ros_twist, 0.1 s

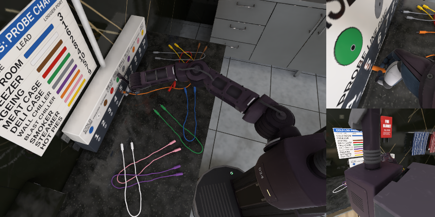R 573 -540 52, 61 11 -79, -42 -79 -44, 1, tips 13 29 90, 15 48 91, 5 37 53, -8 36 47, -18 35 43. Base. Camera 446 63 903, -5 -49 -87, -99 15 -3

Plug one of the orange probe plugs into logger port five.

twist: {linear: {x: 0.015, y: -0.005, z: 0.004}, angular: {x: 0.00, y: 0.00, z: 0.00}}
gripper: {position: 0.000}
thumb: {thumb_x: 0.000, thumb_y: 0.000, thumb_z: 0.000}
index: {index_x: 0.000, index_y: 0.000, index_z: 0.000}
middle: {middle_x: 0.000, middle_y: 0.000, middle_z: 0.000}
ring: {ring_x: 0.000, ring_y: 0.000, ring_z: 0.000}
little: {little_x: 0.000, little_y: 0.000, little_z: 0.000}
cmd_vel: {linear: {x: 0.000, y: 0.000}, angular: {z: 0.00}}
